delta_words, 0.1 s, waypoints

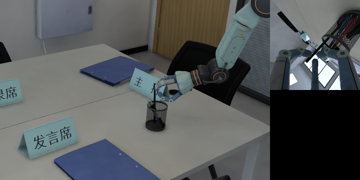R 140 738 1593, -89 44 8, 5 26 -96, 18, tips 0 -19 133, 13 7 131, -15 9 133. Camera 888, 3 42 91, 100 -8 0

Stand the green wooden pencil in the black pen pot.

R up 4 open 3t500500500i502502501m498501500
